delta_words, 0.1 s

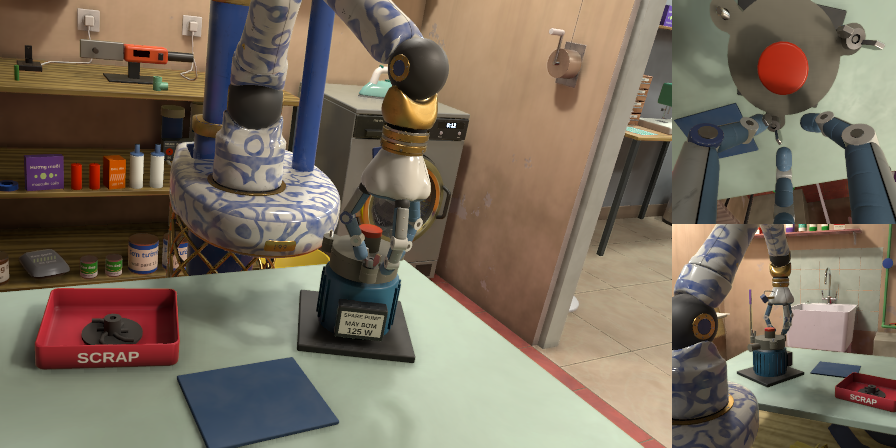R 111 332 778, -1 100 -1, 95 1 -32, 39, tips 0 -27 146, 24 14 147, -24 14 147. Base. Camera 486, 5 35 93, 99 -14 0

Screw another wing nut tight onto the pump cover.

R left 5 away 7 tipaway 0 open 2t500496501i499500500m500500500 B500500500
